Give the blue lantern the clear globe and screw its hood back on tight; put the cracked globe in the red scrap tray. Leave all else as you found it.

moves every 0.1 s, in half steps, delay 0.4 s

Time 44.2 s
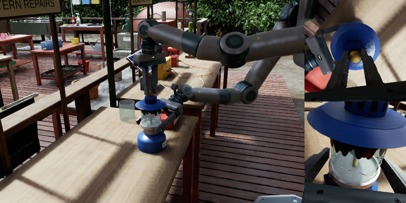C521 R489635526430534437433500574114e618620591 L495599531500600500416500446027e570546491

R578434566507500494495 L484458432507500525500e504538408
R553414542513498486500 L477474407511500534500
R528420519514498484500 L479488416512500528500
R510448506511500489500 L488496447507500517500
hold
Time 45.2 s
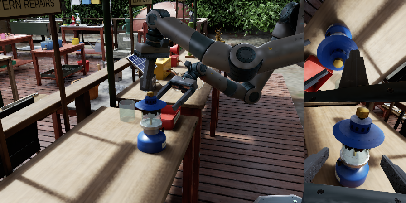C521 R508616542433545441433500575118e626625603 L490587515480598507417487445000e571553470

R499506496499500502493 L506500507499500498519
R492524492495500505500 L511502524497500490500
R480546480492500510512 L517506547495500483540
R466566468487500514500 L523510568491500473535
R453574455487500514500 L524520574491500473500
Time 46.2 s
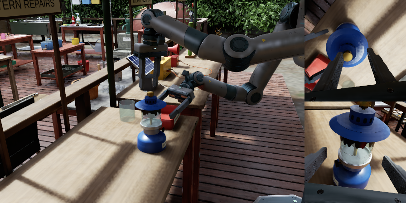C521 R502626538431537438433500574125e628625601 L493589525494600503416496446054e569546484

R474510474 L504526499
hold
hold
hold
R502496499501500502460 L504498501500500500460
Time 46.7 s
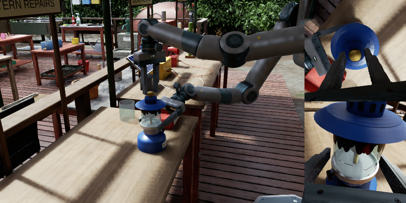C521 R491635527430534437433500574110e619621594 L495599530500600500416500445042e570546491

R502496499501500502460 L504498499500500500460
R502498499500500500460 L504498499500500500470
R502498499500500500490
R502498499500500500490
R502498499500500500490
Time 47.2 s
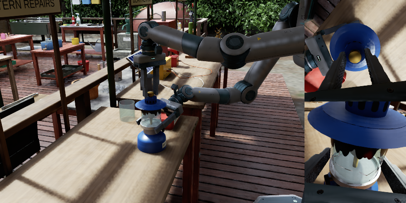C521 R489635525430534437433500574101e617620593 L495601530500600500416500446030e570547491

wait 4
L502496499
L502494499
hold
hold
L504492499
hold
L504490499
hold
L504490499
hold
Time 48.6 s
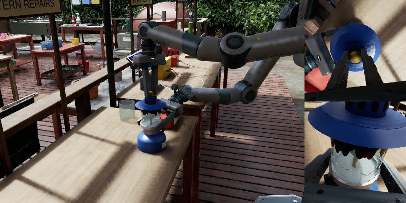C521 R489635525430534437433500574097e617620593 L495601530500600500416500446027e570547492

hold
R501498498500500500517
hold
hold
hold
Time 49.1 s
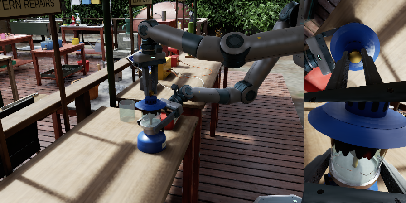C521 R489635525430534437433500574097e617620593 L495600530500600500416500446027e570546491

R510492508 L504490499
R526486520 L504480499
R546476539500500500506 L504462499
R568466558e555530535 L504448499
R581454571502500499503 L500444485502500508500
R589446575503500497500 L493448458507500517500
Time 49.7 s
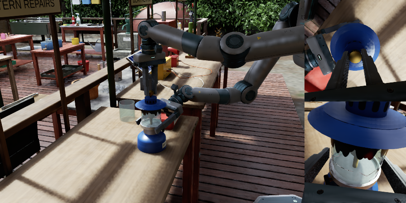C521 R489635525430534437433500574114e618620593 L495599530500600500416500446027e570546491

R574430561508500492494 L484460428509500527500
R549410536516498483500 L478476402511500534500
R517394510522498475493 L473488393512500538500e525570371
R494386493527500470500 L471494392515500539500
R481384484530500467492e352412466 L471496394515500539500
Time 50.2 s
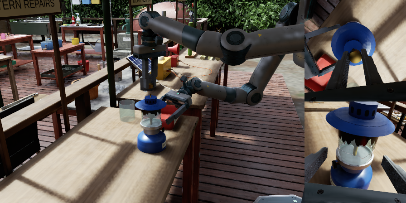C521 R502628537430535438434500575123e629626600 L494590528496600501416497446027e569544487

R478384479530500467500e338390477 L473494393513500540500
R480398479529500469500e349382500 L476492395513500540500
R480424481524502475500e376390517 L474490395513500540500
R484454488516502483500e415418517 L477492407512500536500
Re455454510 L482492426508500531500
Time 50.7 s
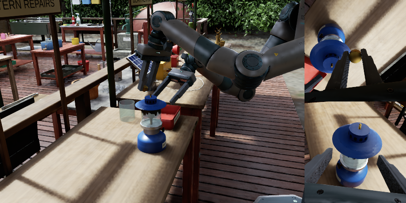C521 R506608541438555444433500574102e615618601 L488587507469595510419480444027e574558459

R498492499503500495497 L489494451506500521500
R502496501499498498497
R502498501
hold
L502498501
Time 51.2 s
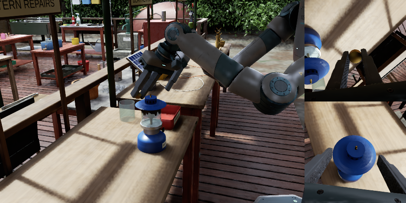C521 R502593536448573455434499575102e592599602 L482586486445582518427464442027e586569438

hold
hold
R502496501
hold
hold
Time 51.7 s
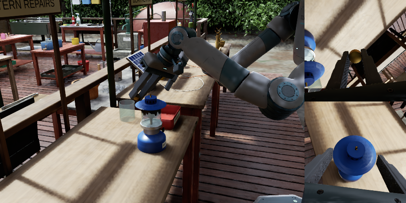C521 R502593536449573454433500574099e591598602 L481586483441579519429461441027e588571435

hold
hold
R503498503 L502496506
L500496506
hold
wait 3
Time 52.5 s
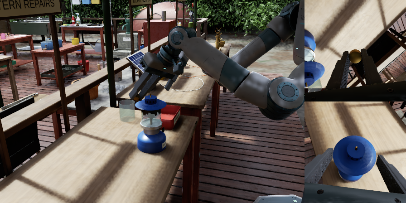C521 R502593536449573454433500574099e591598602 L481586483441579519429461441027e588571435

R492510494500500500493e494494510
R484524486500500500478e492490517
R471540479e492490508
R466550474501500502493
R468546473
R473538478501500502494
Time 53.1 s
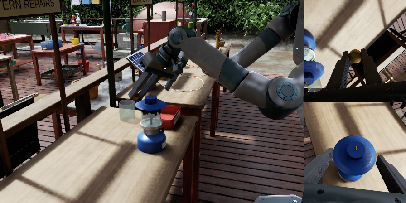C521 R501593536449573454433500574092e591598602 L481586483441579519429461441027e588571435

R481528482
R486520487
R492512492
hold
hold
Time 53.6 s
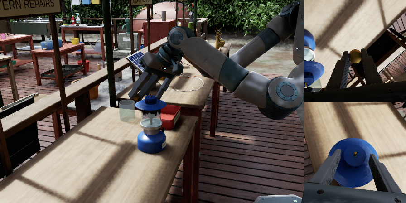C521 R495603531449573455433500574064e590597602 L481586483441579519429461441027e588571435

R502498501498500501460
R502498501498500501460
R502496501500500500460
R503496503500500500490
R502496501500500500490
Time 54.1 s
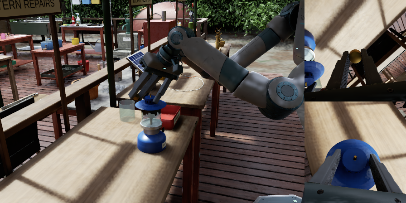C521 R492606529449573455433499574064e590597600 L481586483441579519429461441027e588571435

R502496501500500500490
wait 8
R503482503
R503466503
R503442503
R501424504
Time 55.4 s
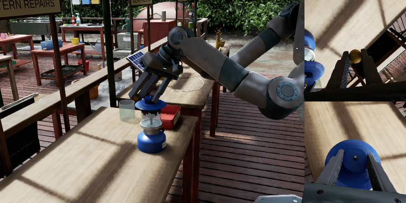C521 R492606529449573455433500574051e590597600 L481586483441579519429461441027e588571435

R488412518500502500500e465454495
R473414536500504500500
R451446563500508500500
R432484585500510500500
R421518598498512501500
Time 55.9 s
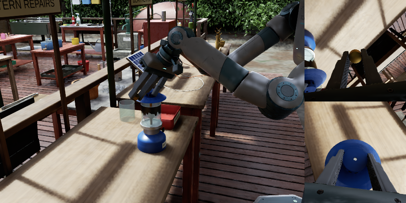C521 R492596529449573455433500574051e587594600 L481586483441579519429461441027e588571435

R418538601498514501500
R426560593499516502500e500498523
R437580579501516502500e505508511
R454604558501516502500
R468618542501516502500
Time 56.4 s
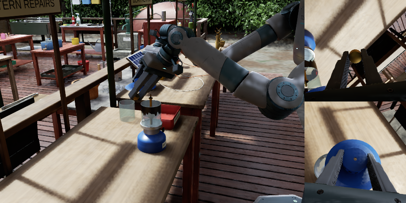C521 R479590544447573458438500578051e581585605 L481586483441579519429461441027e588571435

R481628528501514502500e521528509
R489634520501514502500e520528505
R490634517500514500500e519526495
R494636516500512500500e518526481
R493632512500512500500
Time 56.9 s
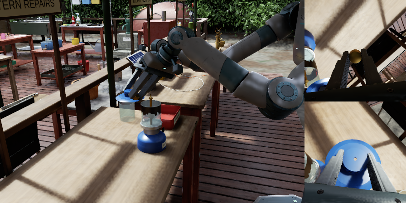C521 R467610558442573464447500585051e582587609 L481586483441579519429461441027e588571435

R496628509501510502500
R500614506
R503598503
R505572503500502500500
R504546499
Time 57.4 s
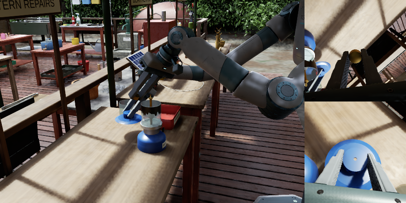C521 R464641561439573469455500590051e588594607 L481586483441579519429461441027e588571435

R504522499
R504508501
hold
hold
hold
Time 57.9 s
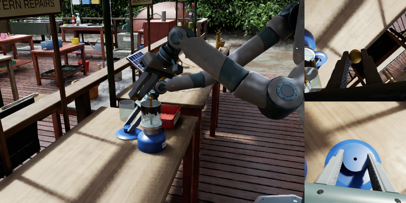C521 R464657562438573470457500590051e588595603 L481586483441579519429461441027e588571435

hold
R504498501
hold
hold
R504498499500500500517
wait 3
R507486502500500500504
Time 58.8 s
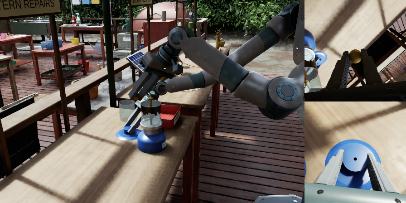C521 R464657562438573471457500590052e588595603 L481586483441579519429461441027e588571435

R512468505
R517442508500500500510
R522412506500498500500
R525388501500494500509e504502530
R526378497500492500500e497494526
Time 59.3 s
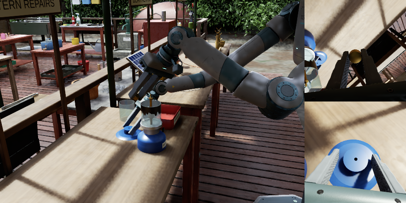C521 R464657562438573471457500590072e588595603 L481586483441579519429461441027e588571435

R525374491499490498509e487482520
R522374488499488498500e478472518
R520372488499488498509e473464516
R519372487499488498500e470458512
R523372485499488498509e467456509
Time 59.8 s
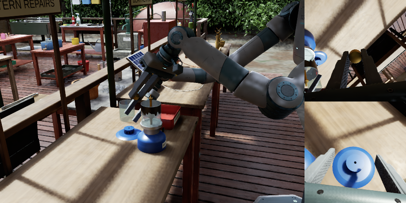C521 R468637562439573469454499589100e590597610 L481586483441579519429461441027e588571435

R530376481501488498500e469456506
R544388470501486498506e476466502
R564408454502486499500e487482497
R583440440501484498500e504506491
R598470432499486498500
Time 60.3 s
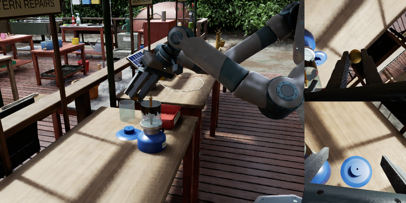C521 R472610559443574464447500585118e586591614 L481586483441579519429461441027e588571435

R603500429499486498504
R601524429499488498500
R585536440499488498500
R565538456499490498500
R542530472 L502498501
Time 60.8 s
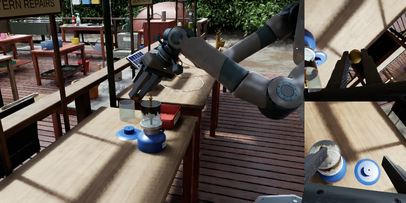C521 R487596548447575460439500579128e584589614 L481586483441579519429461441027e588571435

R524516487
hold
hold
hold
R492512494500500500494
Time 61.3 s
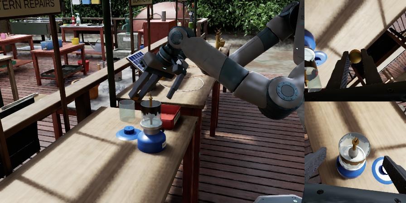C521 R502602538450575456434500575128e591598612 L481586483441579519429461441027e588571435

R481526484500500500485
R468546473e497500468
R462554467500500500493e498500461
R463554469e496500464
R470544475501500502494e496498470
R478532481
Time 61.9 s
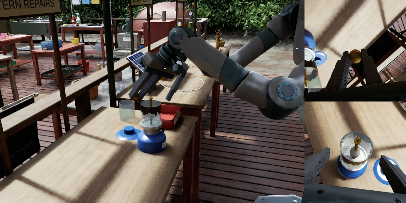C521 R501605536451575456434500575113e592599611 L481586483441579519429461441027e588571435

R484524488
R492516492
hold
hold
R502498501500500500484
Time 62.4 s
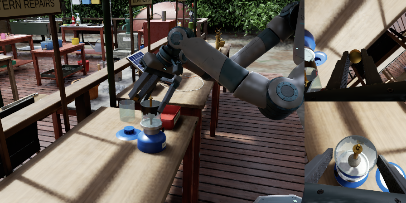C521 R494616530451575456433500575100e591599604 L481586483441579519429461441027e588571435

hold
hold
hold
hold
R502496501500500500496
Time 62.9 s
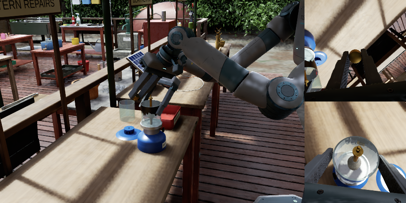C521 R492618529451575456433500575098e591599603 L481586483441579519429461441027e588571435

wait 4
R501496502
hold
hold
hold
R502482501
R502468501
R503442503
R503422503
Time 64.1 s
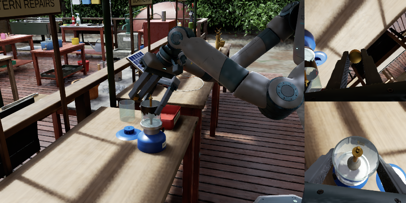C521 R492618529451575456433500574087e591598603 L481586483441579519429461441027e588571435

R503394503
R504376501e458446489
R504364501e455438485
R505364503e454432483
R506368515500502500500e459434495
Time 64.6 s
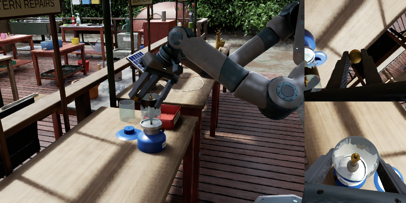C521 R492608529451575456433500575087e588595603 L481586483441579519429461441027e588571435

R509386533500504500500e466442511
R516438566500506500500e485470558
R522494596500508500500e510506589
R526536617500510500500
R527554623498512501500
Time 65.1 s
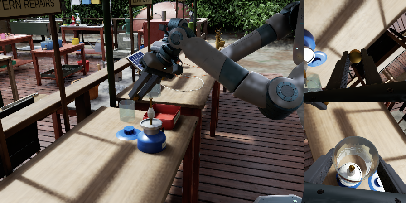C521 R493581530451575457434500575087e579583602 L481586483441579519429461441027e588571435

R529560621500512500500
R529564616500512500500
R527568613500512500500e564552576
R526574611500514500500
R525580607500514500500
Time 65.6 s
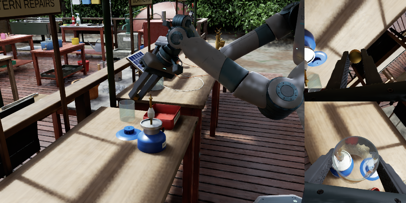C521 R497582551447575460439500579087e582584618 L481586483441579519429461441027e588571435

R524584603500514500500
R522590598502512499500
R521594594502512499500
R522598587502512499500e576542542
R520596582500512500500
